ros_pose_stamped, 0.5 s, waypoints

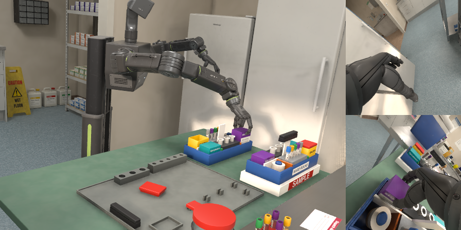R 652 -274 93, 0 -1 -100, 81 -58 1, 49, tips 13 9 104, 20 70 105, 5 71 105, -8 35 47, -18 35 42. L 456 359 229, 0 0 -100, -100 0 0, 81, tips 13 10 103, 18 -89 104, 3 -90 105, -11 -90 102, -24 -88 86. Base. Camera 551 -1818 552, -13 96 -27, 98 16 9
right_pose: {position: {x: 0.6524, y: -0.2741, z: 0.0931}, orientation: {x: 0.890, y: 0.456, z: -0.003, w: 0.007}}
right_gripper: {position: 0.0486}
right_thumb: {thumb_x: 0.0129, thumb_y: 0.0094, thumb_z: 0.1044}
right_index: {index_x: 0.0197, index_y: 0.0704, index_z: 0.1054}
right_middle: {middle_x: 0.0054, middle_y: 0.0706, middle_z: 0.1053}
right_ring: {ring_x: -0.0080, ring_y: 0.0353, ring_z: 0.0469}
right_little: {little_x: -0.0185, little_y: 0.0349, little_z: 0.0424}
left_pose: {position: {x: 0.4561, y: 0.3589, z: 0.2294}, orientation: {x: 0.707, y: -0.707, z: 0.000, w: 0.001}}
left_gripper: {position: 0.0806}
left_thumb: {thumb_x: 0.0126, thumb_y: 0.0104, thumb_z: 0.1033}
left_index: {index_x: 0.0177, index_y: -0.0891, index_z: 0.1042}
left_middle: {middle_x: 0.0034, middle_y: -0.0896, middle_z: 0.1052}
left_ring: {ring_x: -0.0105, ring_y: -0.0901, ring_z: 0.1021}
left_little: {little_x: -0.0237, little_y: -0.0879, little_z: 0.0857}
base: {forward: 0.0000, left: 0.0000, turn_left: 0.000}

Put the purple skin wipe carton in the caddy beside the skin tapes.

right_pose: {position: {x: 0.6533, y: -0.2738, z: 0.0677}, orientation: {x: 0.890, y: 0.456, z: 0.001, w: 0.003}}
right_gripper: {position: 0.0510}
right_thumb: {thumb_x: 0.0129, thumb_y: 0.0083, thumb_z: 0.1045}
right_index: {index_x: 0.0198, index_y: 0.0715, index_z: 0.1054}
right_middle: {middle_x: 0.0054, middle_y: 0.0718, middle_z: 0.1054}
right_ring: {ring_x: -0.0081, ring_y: 0.0345, ring_z: 0.0476}
right_little: {little_x: -0.0180, little_y: 0.0347, little_z: 0.0437}
left_pose: {position: {x: 0.4561, y: 0.3583, z: 0.2296}, orientation: {x: 0.707, y: -0.707, z: 0.000, w: 0.001}}
base: {forward: -0.0001, left: 0.0000, turn_left: 0.000}
